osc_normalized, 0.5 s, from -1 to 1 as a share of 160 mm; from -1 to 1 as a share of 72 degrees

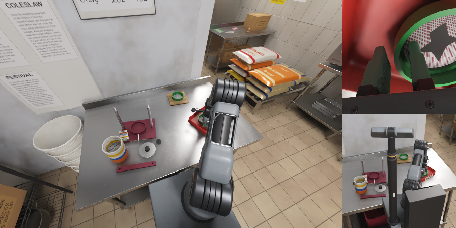R 458 -259 32, 0 0 -100, 85 -52 0, 26. Base. Head -18 48. Camera 15 142 747, 63 -21 -75, -31 -95 0

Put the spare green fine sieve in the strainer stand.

[0.117, 0.029, 0.192, -0.037, -0.053, 0.090, 0.45, 0.000, 0.000, 0.000, 0.000, 0.000]
